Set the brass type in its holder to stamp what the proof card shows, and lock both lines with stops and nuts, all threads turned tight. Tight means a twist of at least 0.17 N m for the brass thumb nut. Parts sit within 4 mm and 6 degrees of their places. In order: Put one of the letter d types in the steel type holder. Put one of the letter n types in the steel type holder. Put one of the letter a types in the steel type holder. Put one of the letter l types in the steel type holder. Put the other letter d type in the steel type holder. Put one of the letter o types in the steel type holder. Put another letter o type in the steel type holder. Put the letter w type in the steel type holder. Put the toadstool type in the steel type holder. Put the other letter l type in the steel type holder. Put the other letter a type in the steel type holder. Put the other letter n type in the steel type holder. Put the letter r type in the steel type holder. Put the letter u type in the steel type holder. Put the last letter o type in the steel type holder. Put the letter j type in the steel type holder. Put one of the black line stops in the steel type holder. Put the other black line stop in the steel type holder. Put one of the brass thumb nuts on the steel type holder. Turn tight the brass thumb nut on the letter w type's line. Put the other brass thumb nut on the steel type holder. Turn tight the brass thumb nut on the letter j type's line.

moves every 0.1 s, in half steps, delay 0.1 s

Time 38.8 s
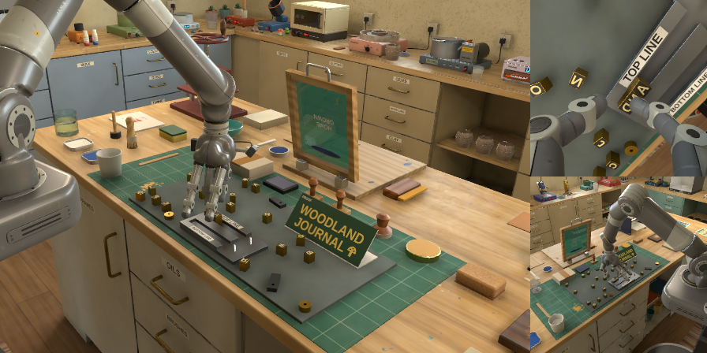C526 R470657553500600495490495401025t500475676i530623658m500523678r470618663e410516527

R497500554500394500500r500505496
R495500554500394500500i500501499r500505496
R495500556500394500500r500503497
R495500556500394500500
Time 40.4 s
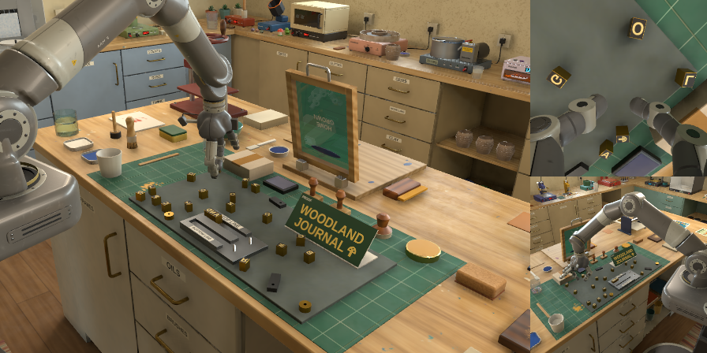C526 R466657603500600504498496600025t500474676i530623659m500523678r470625657e437531524

R499500548502406500500e527548509
R497500548500408500500
R495500548500410500500
R495502546500412500500
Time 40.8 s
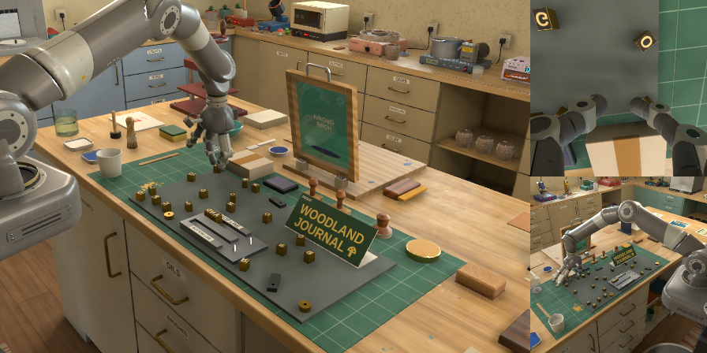C526 R465657613497600503434495575025t500474676i530623659m500523678r470625657e441542527

R496500544500416500500
R496500544502420500500
R498500534502436500500
R497502522500456500500
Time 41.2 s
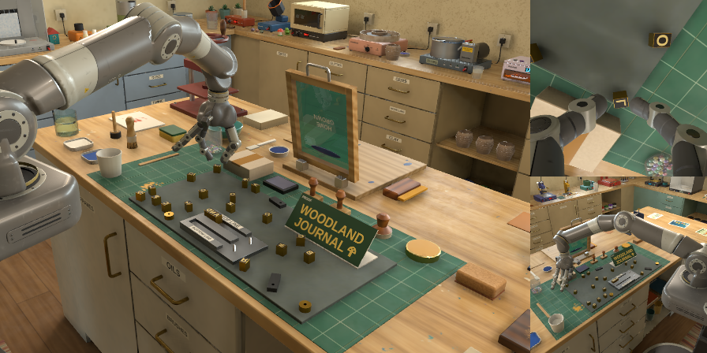C526 R465657622495600501403495525025t500474676i530623659m500523678r470625657e440554532

R501504512500476500500
R500508506
hold
R500502500
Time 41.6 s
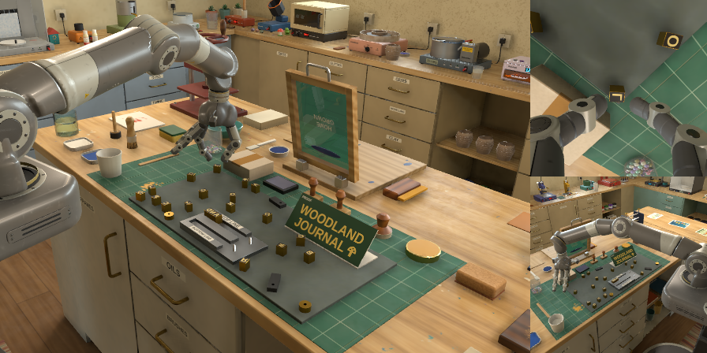C526 R464658624495600501401495515025t500474676i530623659m500523678r470625657e438558534

hold
hold
R502510498
R502520498500502500500
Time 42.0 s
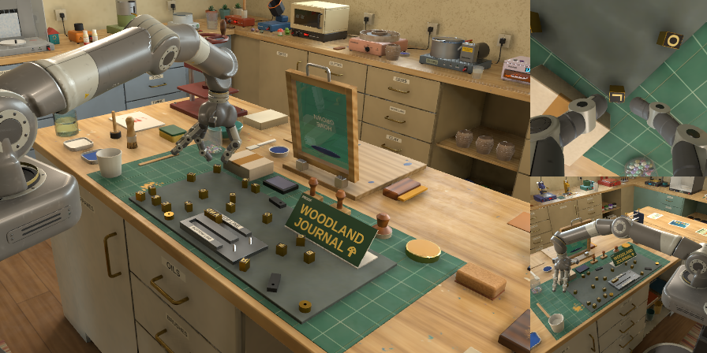C526 R465659623495600501401495515025t500474676i530623659m500523678r470625657e438558534

R500526498
R500526500
R500520500
R500512500
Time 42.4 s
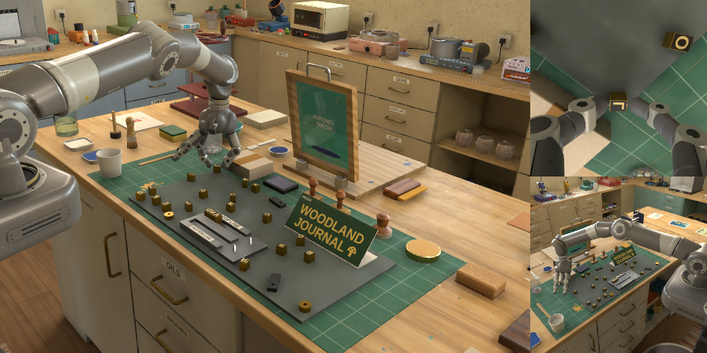C526 R465664623495600501401495516025t500474676i530623659m500523678r470625657e438562535

R500504500
hold
R500500500
hold
Rt500504500i500502498m500495500
Rt500505500
Rm500495500
